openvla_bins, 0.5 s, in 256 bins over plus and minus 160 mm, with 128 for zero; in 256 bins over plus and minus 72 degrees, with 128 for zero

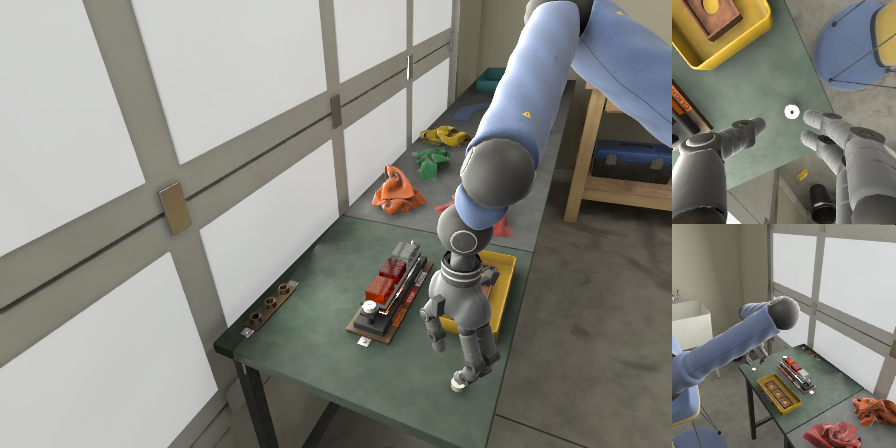R 206 232 738, 8 86 51, 48 42 -77, 48, tips 0 -36 177, 15 35 178, -15 34 178. Base. Camera 1465, -9 -86 -51

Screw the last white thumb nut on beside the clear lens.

135 147 132 128 130 129 80 128 128 128 128 128 128 128 128 128 128 128 128
